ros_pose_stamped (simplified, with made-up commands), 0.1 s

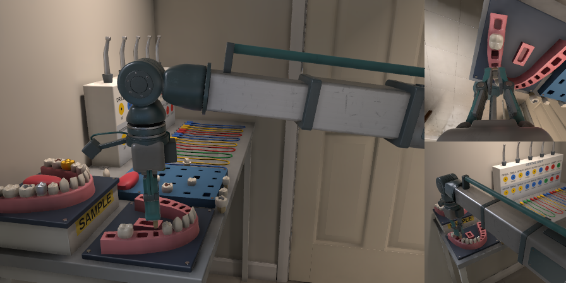R 756 144 941, 0 -1 -100, 36 -93 1, 11. Base. Camera 538 674 1241, 19 -94 -30, -98 -20 -1
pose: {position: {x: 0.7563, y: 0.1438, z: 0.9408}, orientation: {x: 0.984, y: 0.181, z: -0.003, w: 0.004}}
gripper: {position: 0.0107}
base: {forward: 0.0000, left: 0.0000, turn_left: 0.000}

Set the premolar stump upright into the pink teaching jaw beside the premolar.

pose: {position: {x: 0.7558, y: 0.1441, z: 0.9332}, orientation: {x: 0.984, y: 0.180, z: -0.001, w: 0.002}}
gripper: {position: 0.0094}
